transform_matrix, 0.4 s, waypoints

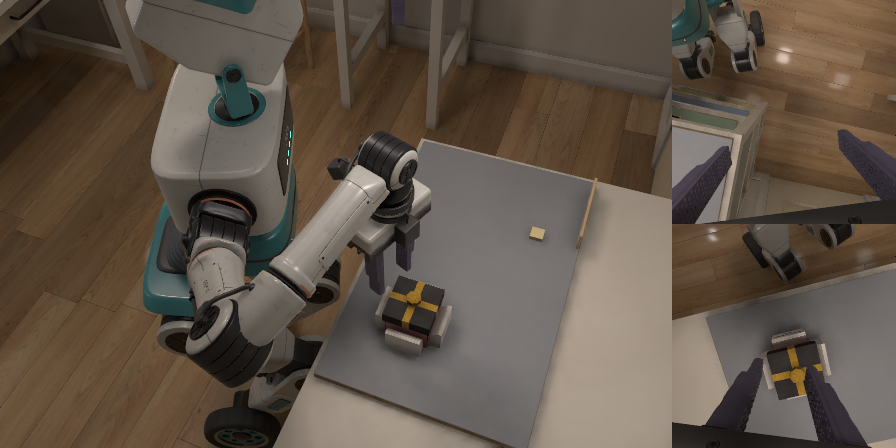R 333 -286 170, 1 -1 -100, 69 72 0, 50. L 355 305 270, 0 0 -100, 0 100 0, 128. Base. Camera 331 -881 1064, -8 61 -79, 100 4 -7
right matrix: -0.724 0.690 0.007 0.333 0.690 0.724 -0.005 -0.286 -0.009 0.001 -1.000 0.170; gripper: 0.050
left matrix: -1.000 -0.001 0.001 0.355 -0.001 1.000 -0.001 0.305 -0.001 -0.001 -1.000 0.270; gripper: 0.128
base: 0.000 0.000 0.000

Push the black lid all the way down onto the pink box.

right matrix: -0.725 0.689 0.001 0.330 0.689 0.725 -0.005 -0.287 -0.004 -0.002 -1.000 0.171
left matrix: -1.000 -0.001 0.001 0.355 -0.001 1.000 0.000 0.305 -0.001 0.000 -1.000 0.270
